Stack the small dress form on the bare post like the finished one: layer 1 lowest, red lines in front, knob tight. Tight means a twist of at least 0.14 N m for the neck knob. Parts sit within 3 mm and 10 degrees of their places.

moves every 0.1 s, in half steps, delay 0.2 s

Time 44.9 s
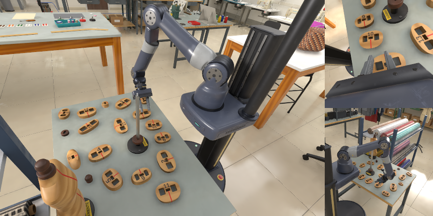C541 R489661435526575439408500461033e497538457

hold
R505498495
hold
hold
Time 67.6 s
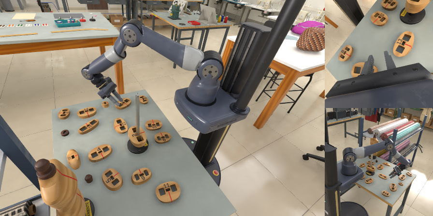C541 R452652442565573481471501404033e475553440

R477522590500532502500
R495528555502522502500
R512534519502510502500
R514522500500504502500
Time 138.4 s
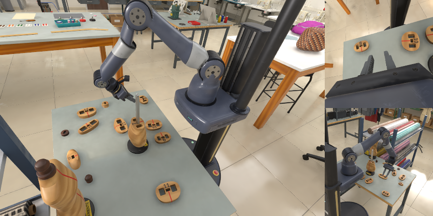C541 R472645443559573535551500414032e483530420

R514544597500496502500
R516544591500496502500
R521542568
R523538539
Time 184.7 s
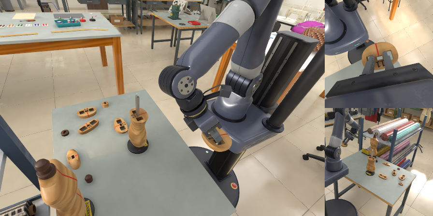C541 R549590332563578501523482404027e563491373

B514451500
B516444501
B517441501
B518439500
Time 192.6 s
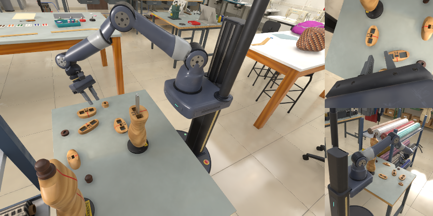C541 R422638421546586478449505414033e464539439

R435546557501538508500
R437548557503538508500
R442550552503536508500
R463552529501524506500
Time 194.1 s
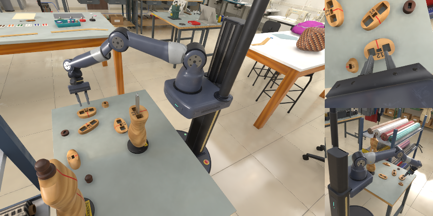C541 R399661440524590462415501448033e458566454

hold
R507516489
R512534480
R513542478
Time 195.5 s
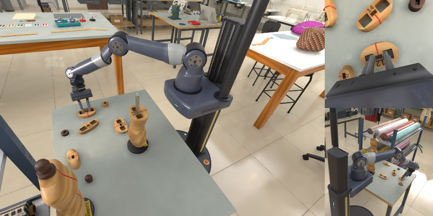C541 R401670436524590462415501448027e457570452

hold
R502492500
R502472500
R506446497498498500500
R520424485498488500500
R539412473500478498500
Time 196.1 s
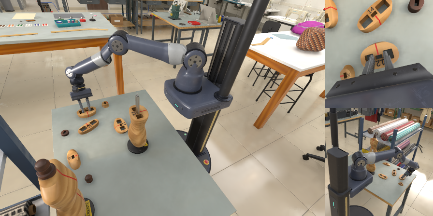C541 R402668436524590462415501448026e457567452

R553410461502468498500
R563416456500464498500
R569418453500462498500
R569418453500462498500
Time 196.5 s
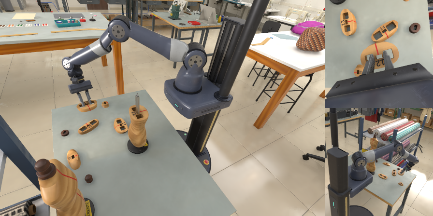C541 R409650430529589466423501436026e460549448

R567420455500464498500
R567420455500464498500
R569418455500462498500
R569420455500464498500
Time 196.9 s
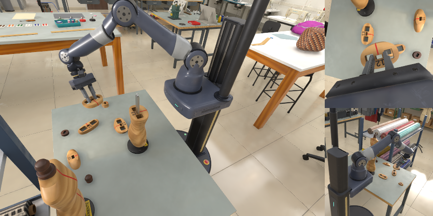C541 R423633420538589475443501418026e468531439

R569422457500464498500
R569422457498462498500
R569422455498464498500
R567422455500464500500
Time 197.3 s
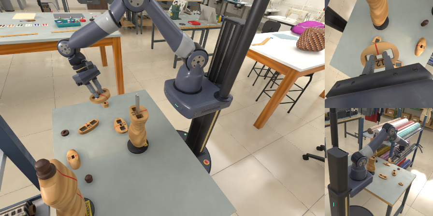C541 R437616410544589487468502405026e480516431

R567424459500464500500
R569424459498464498500
R571424459498464498500
R571430459500464500500
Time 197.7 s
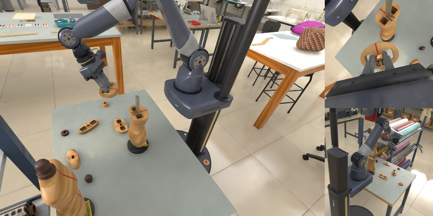C541 R452599400546589499495501400026e494504425

R577440456500462500500
R581452453500462500500
R585472455500464500500
R581492457498466500500
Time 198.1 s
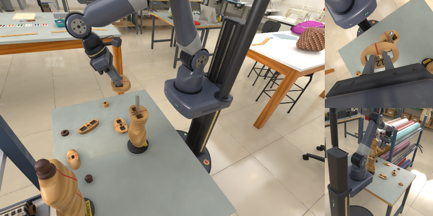C541 R468585391544589511523501403026e508496422

R555516473498478500500
R525532489500490500500
R504526499
hold
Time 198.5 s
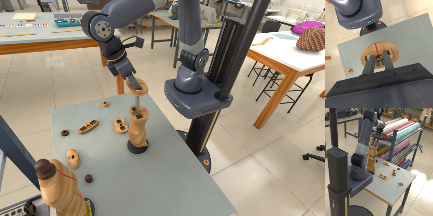C541 R484583382539589521545501411026e518493418

R500500502
hold
hold
hold
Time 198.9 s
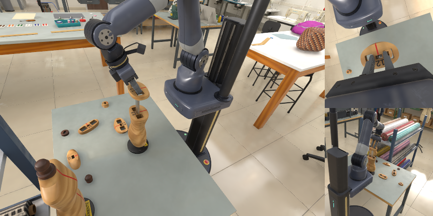C541 R485586381540589522546501411026e517493417

R499500504
hold
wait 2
R500502502
R500506502498500502500
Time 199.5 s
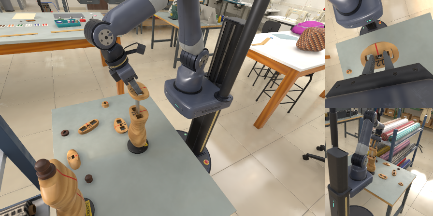C541 R484586382540589522546501411026e517493417

R502508504
R502510504498500502500
R500510502
R500510502
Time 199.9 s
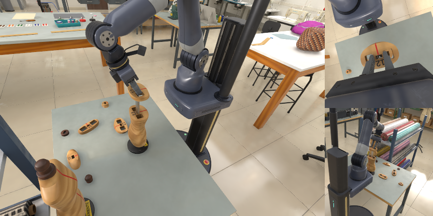C541 R485588382539590521546501411026e517493417

R500510502
R500510502
R500510502
R502508502
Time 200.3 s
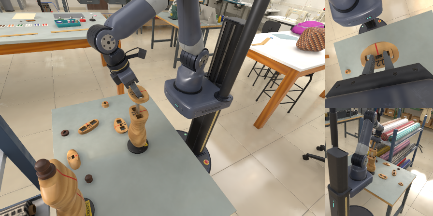C541 R484590382538590521546501411026e516494417

R502504502
hold
hold
R500528502
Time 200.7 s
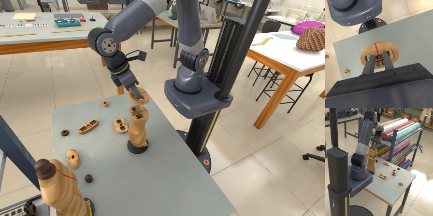C541 R485592382538590521546501411026e516494416

R500558502
R500578502
R500582502
R500562502
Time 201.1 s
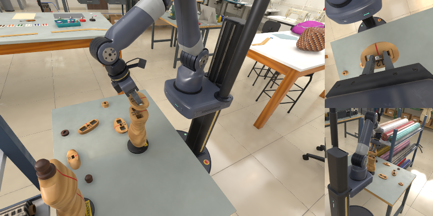C541 R484601382538590521546501411026e513496414

R500536502
R500514502
R500504502
hold
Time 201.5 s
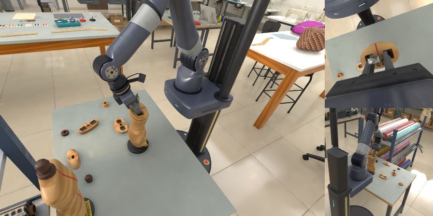C541 R484612382538590521547501411026e508501409

hold
R500500502500500500510
R500500502500500500506
hold
hold
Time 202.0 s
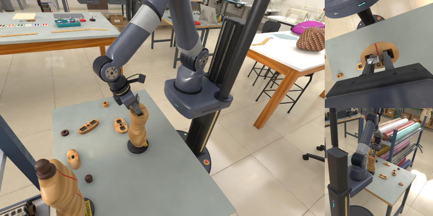C541 R484613382539590521546501411031e507501409

hold
R500496500
R496488499
R490474497
R479452493
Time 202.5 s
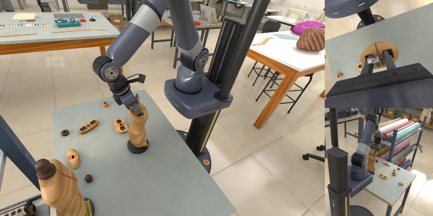C541 R484612381538590521546501411032e507501409

R468424486
R455442492498500502500
R441496512
R433546529499500504500
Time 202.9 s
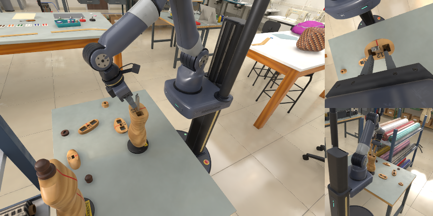C541 R478600379538590521546501411032e509499411

R434574539497498504500
R447584545497498504500
R460592549499498504500
R470594552499496506500
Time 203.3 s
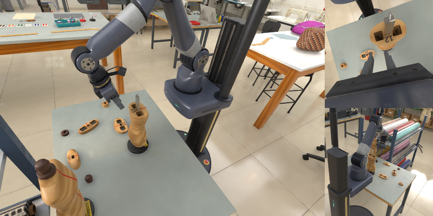C541 R464611385536591519547500412032e500505411

R475592554497496506500
R475592556
R477594555499498504500
R479596553499496506500
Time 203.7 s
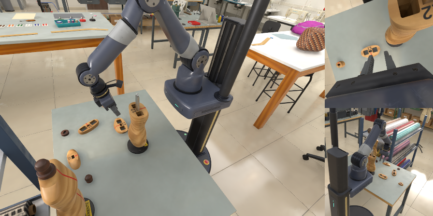C541 R457632396533593519549500413032e489513412

R481594553497496506500
R489584544
R502566528
R508544515
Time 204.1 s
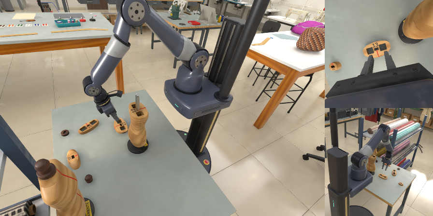C541 R453653408530594518551500414032e478525414

hold
R502502502
hold
hold
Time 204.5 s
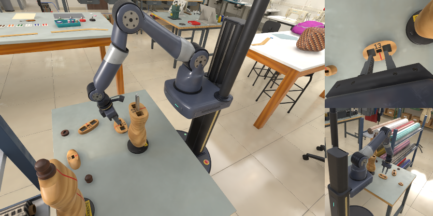C541 R453661410529594518551500414032e473531415

hold
hold
R502498500
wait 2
R502498502
hold
R502502502
R509520505
R513538510
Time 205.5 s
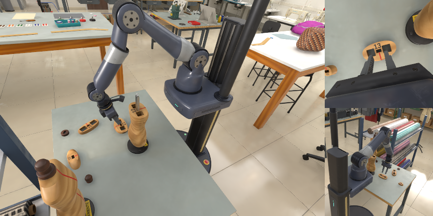C541 R453661410529594518551501414032e473531414

R515542510
R515538508
R509522505500498502500
hold
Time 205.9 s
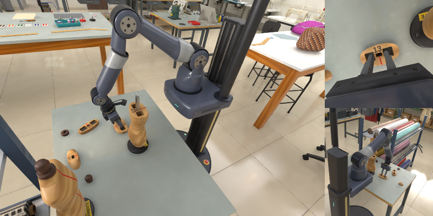C541 R456668411529594518551500414032e471536414

R500500502
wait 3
R502498500500500500467
hold
hold
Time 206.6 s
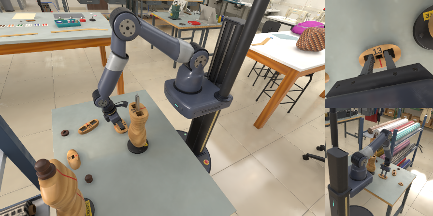C541 R457671412529594518552501414032e470538413

hold
R500498502
hold
R500484502
R502460502
R502438498498492500500
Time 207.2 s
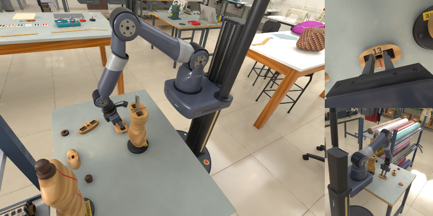C541 R457670412529594518552501414027e470538413

R499424494498478498500
R499422492496468499500
R499434492496464501500
R499444492496462501500
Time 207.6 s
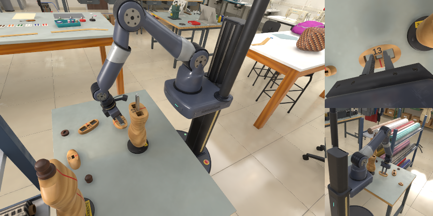C541 R456658411527594519558500419027e475528414

R499448490496460499500
R499448490496462499500
R499448490498462500500
R499450490498462500500
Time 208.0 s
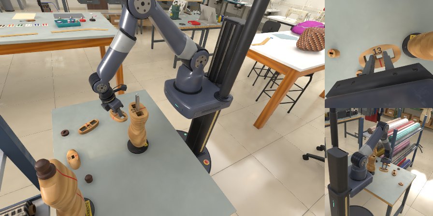C541 R456645409521595523579498438027e483518414

R498452488496462501500
R501452490496462501500
R501452490496462501500
R503454490498462500500
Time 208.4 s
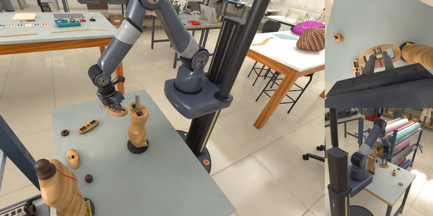C541 R455635406514595526593497463027e491510414

R502456488498462500500
R504456487496462501500
R505458489496462501500
R507462489498462502500
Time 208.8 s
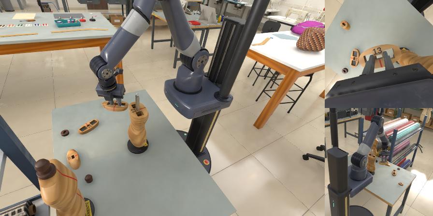C541 R456625404506596527600496492027e499504415

R506462487498462502500
R508462487498462502500
R508464487498462502500
R510466487498462502500
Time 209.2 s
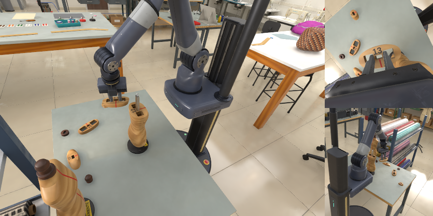C541 R457616401497596526598497521027e507498417

R508464487498462502500
R510464487500462502500
R510464487500462502500
R510464487498462502500
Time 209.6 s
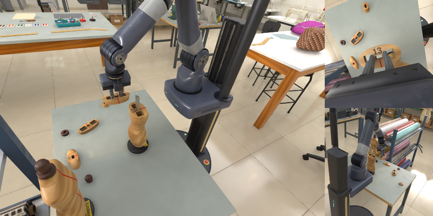C541 R459608397488597523588499548027e515493420

R512464486498462502500
R512464486499462504500
R512466486499462504500
R512466486498462502500
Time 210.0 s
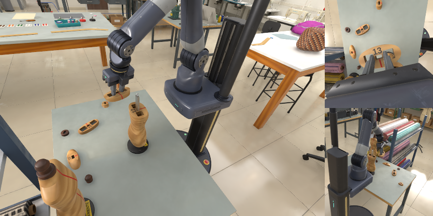C541 R461600394480596518570501572027e523490424

R512464484498462502500
R514466484498462502500
R514468486500462502500
R515468488501462504500
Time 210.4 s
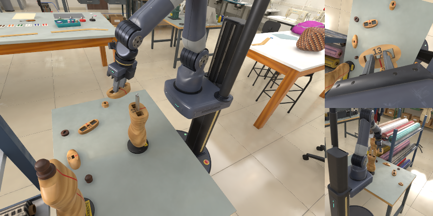C541 R464593391474596511546503589027e530487429

R517470488501462504500
R521472487500462502500
R523476487500462502500
R526480487500462502500
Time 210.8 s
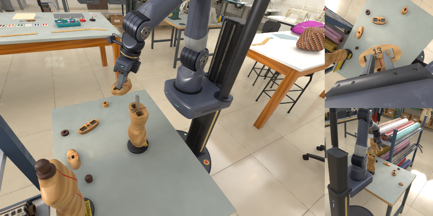C541 R467586387469595503518503598027e537485434

R530484486500462502500
R533486488501462504500
R535490489501462504500
R539496491501462504500
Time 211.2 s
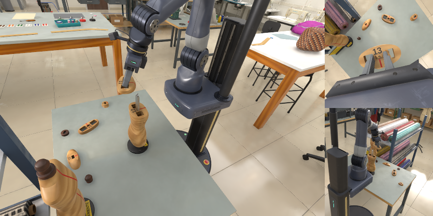C541 R473582384468595494489502599027e543484439

R541504491502462504500
R531516494502470502500
R518530498500484500500
R508530499
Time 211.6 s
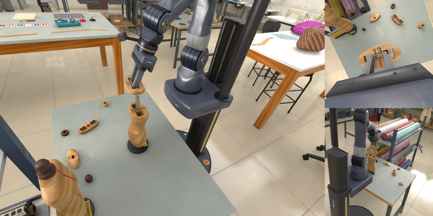C541 R481581382468594487461500592027e548484444

R502516500500498500500
hold
hold
hold
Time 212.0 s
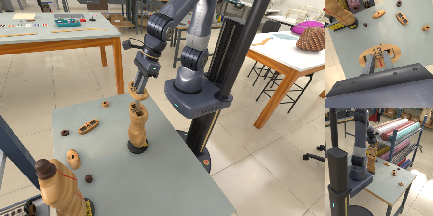C541 R484586381469594485454499589027e547484443

hold
hold
R498500502
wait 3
R498502500
R498506500
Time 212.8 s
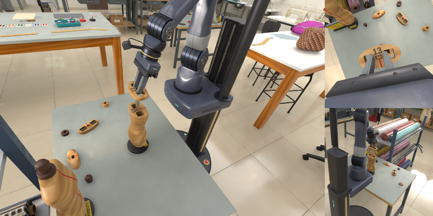C541 R484586381469594484454499589027e547484443

R498508500
R500510502
R500512502500498500500
R500510500
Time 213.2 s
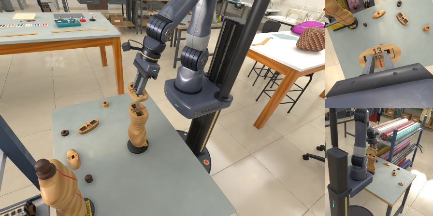C541 R483588381469594484454499589027e546484442

R500510500
R500510502
R500510502
R500510502
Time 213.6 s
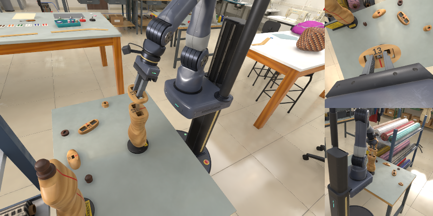C541 R483591381469594484453499588027e545484441

hold
hold
R498502502
R498522502
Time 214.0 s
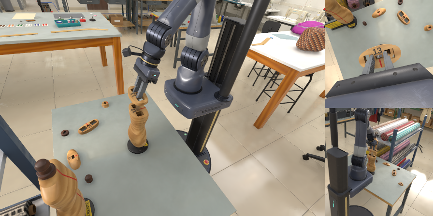C541 R484592381469594484453499588027e544484440

R500546500
R500562500
R500566502498500502500
R500550502
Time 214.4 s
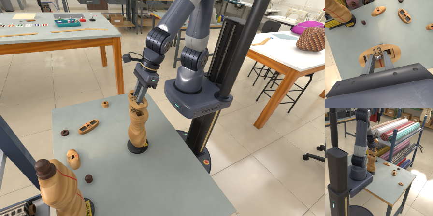C541 R483599381469594484453499588027e541484436

R500530500
R500512500
hold
hold
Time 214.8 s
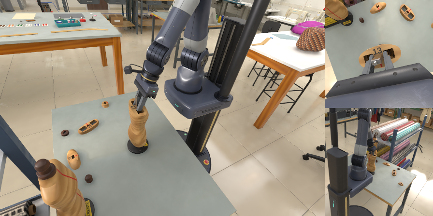C541 R483609381468593484453499588027e534486428

R500500502500500500510
R500500502500500500506
hold
hold
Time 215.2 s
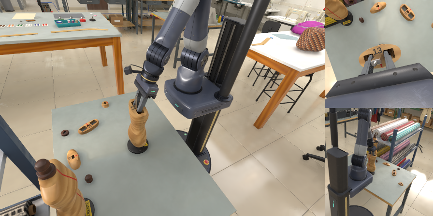C541 R483609381468593484453500588035e534486428

hold
R500496502
R502488504
R507478505
R513458508
